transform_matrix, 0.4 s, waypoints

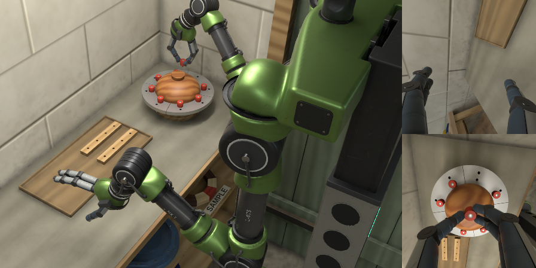R 618 -392 189, 0 0 -100, -98 -18 0, 14, tips 0 -16 145, 12 15 147, -12 16 146. L 510 306 180, 87 18 -46, -45 -9 -89, 126, tips 0 75 145, 12 -74 147, -12 -74 147. Base. Camera -177 935 1180, 35 -67 -65, -86 -50 4
right matrix: 0.183 -0.983 0.001 0.618 -0.983 -0.183 0.005 -0.392 -0.005 -0.002 -1.000 0.189; gripper: 0.014; thumb: 0.000 -0.016 0.145; index: 0.012 0.015 0.147; middle: -0.012 0.016 0.146
left matrix: 0.199 -0.451 0.870 0.510 -0.980 -0.090 0.178 0.306 -0.002 -0.888 -0.460 0.180; gripper: 0.126; thumb: 0.000 0.075 0.145; index: 0.012 -0.074 0.147; middle: -0.012 -0.074 0.147
base: 0.000 0.000 0.000

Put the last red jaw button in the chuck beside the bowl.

right matrix: 0.133 -0.991 -0.001 0.601 -0.991 -0.133 -0.003 -0.451 0.003 0.001 -1.000 0.141; gripper: 0.000; thumb: 0.000 -0.011 0.143; index: 0.012 0.011 0.145; middle: -0.012 0.011 0.145
left matrix: 0.200 -0.451 0.870 0.510 -0.980 -0.089 0.179 0.306 -0.003 -0.888 -0.460 0.180
